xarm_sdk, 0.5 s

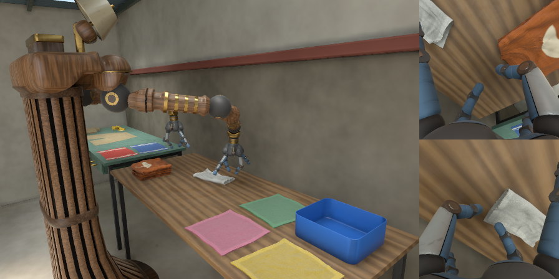R 767 -240 82, -1 6 -100, 0 100 6, 44, tips 0 -32 179, 146 0 157, 0 32 179, -146 0 157. L 641 195 192, 1 0 -100, -100 -4 -1, 45, tips 0 32 179, 146 0 158, 0 -32 179, -146 0 157. Base. Camera -379 -1419 649, 62 75 -22, 77 -64 -4
right.set_servo_cartesian([767.0, -239.8, 81.9, 176.4, -0.6, -179.8])
right.set_gripper_position(191)
right.move_thumb(0.0, -31.8, 178.8)
right.move_index(146.1, 0.2, 157.3)
right.move_middle(-0.3, 31.6, 179.1)
right.move_ring(-146.3, 0.2, 157.2)
left.set_servo_cartesian([641.0, 195.0, 191.9, -179.4, -0.1, -87.6])
left.set_gripper_position(195)
left.move_thumb(0.0, 32.4, 179.1)
left.move_index(145.9, 0.0, 157.5)
left.move_middle(-0.3, -31.9, 179.3)
left.move_ring(-146.3, -0.2, 157.3)
base.move(0.0, 0.0, 0.0)

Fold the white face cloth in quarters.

right.set_servo_cartesian([761.4, -217.2, 51.8, 175.5, -0.1, -168.0])
right.move_thumb(0.0, -31.0, 178.8)
right.move_index(145.8, 0.2, 157.8)
right.move_middle(-0.3, 30.9, 179.1)
right.move_ring(-147.1, 0.2, 157.1)
left.set_servo_cartesian([585.4, 234.4, 197.8, -180.1, 0.1, -88.9])
left.set_gripper_position(194)
left.move_thumb(0.0, 31.7, 179.1)
left.move_index(145.0, 0.0, 158.0)
left.move_middle(-0.3, -31.4, 179.2)
left.move_ring(-146.3, -0.2, 157.4)
